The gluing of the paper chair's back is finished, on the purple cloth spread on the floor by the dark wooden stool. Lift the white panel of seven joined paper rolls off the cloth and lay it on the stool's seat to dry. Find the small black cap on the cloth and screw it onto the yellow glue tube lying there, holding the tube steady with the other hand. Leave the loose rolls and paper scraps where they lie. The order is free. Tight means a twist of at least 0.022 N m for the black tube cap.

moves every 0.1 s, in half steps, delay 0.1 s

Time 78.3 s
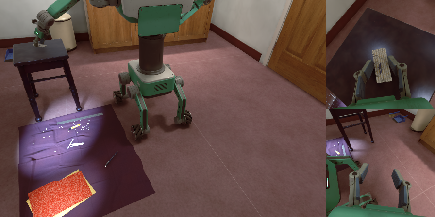C539 R482668672419558504518518597060e587585699 L301656598447583519535500594037e386573636

L500520500
L500514500500500500511
L500506500
hold
hold
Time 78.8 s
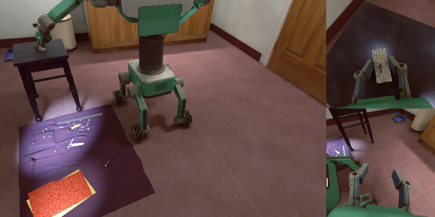C539 R482668672419558504518518597060e587585699 L301661599447583520535500593037e386576636

hold
hold
hold
hold
L507478498
L514456495500500500504
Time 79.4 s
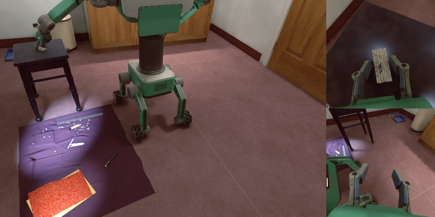C539 R482668672419558504518518597060e587585699 L301660598448583520535500593048e386575636

L519434490
L526426488500500500512
L534410486
L539402485500500500509
L539400485
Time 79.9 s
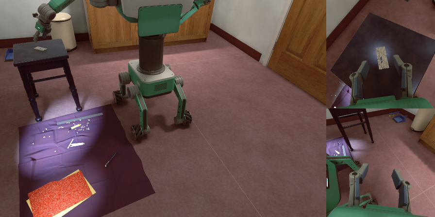C539 R482668672419558504518518597060e587585699 L309639596447583520535500594069e392560639

L536412486
L528432488
L519454490
L510474494
hold
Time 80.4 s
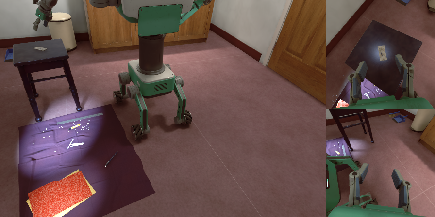C539 R482668672419558504518518597060e587585699 L316623593447583520535500594069e398548639

hold
hold
hold
hold
hold
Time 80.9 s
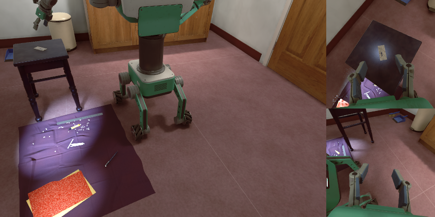C539 R482668672419558504518518597060e587585699 L315623593447583520535500594069e398548639

hold
hold
hold
hold
hold
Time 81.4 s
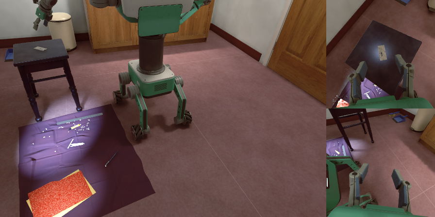C539 R482668672419558504518518597060e587585699 L315623593447583520535500594069e398548639

done
